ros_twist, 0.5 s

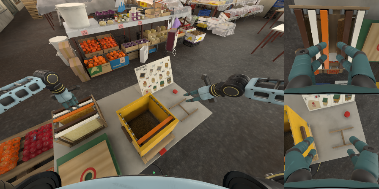R 490 -310 1078, 48 18 -86, 34 -94 0, 84, tips 19 -50 131, 19 50 131, -19 50 131, -19 -50 131. L 462 431 1015, -3 -2 -100, -83 -55 4, 24, tips 19 20 131, 19 -20 131, -19 -20 131, -19 20 131. Base. Head 0 50. Camera 130 0 1519, 64 0 -77, 0 -100 0

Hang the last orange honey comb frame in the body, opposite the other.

right_twist: {linear: {x: 0.000, y: 0.001, z: 0.000}, angular: {x: 0.00, y: 0.00, z: 0.00}}
right_gripper: {position: 0.085}
right_thumb: {thumb_x: 0.000, thumb_y: 0.000, thumb_z: 0.000}
right_index: {index_x: 0.000, index_y: 0.000, index_z: 0.000}
right_middle: {middle_x: 0.000, middle_y: 0.000, middle_z: 0.000}
right_ring: {ring_x: 0.000, ring_y: 0.000, ring_z: 0.000}
left_twist: {linear: {x: 0.001, y: 0.027, z: -0.052}, angular: {x: 0.01, y: -0.02, z: 0.01}}
left_gripper: {position: 0.024}
left_thumb: {thumb_x: 0.000, thumb_y: 0.000, thumb_z: 0.000}
left_index: {index_x: 0.000, index_y: 0.000, index_z: 0.000}
left_middle: {middle_x: 0.000, middle_y: 0.000, middle_z: 0.000}
left_ring: {ring_x: 0.000, ring_y: 0.000, ring_z: 0.000}
cmd_vel: {linear: {x: 0.000, y: 0.000}, angular: {z: 0.000}}
head: {pan: 0.00, tilt: 0.00}
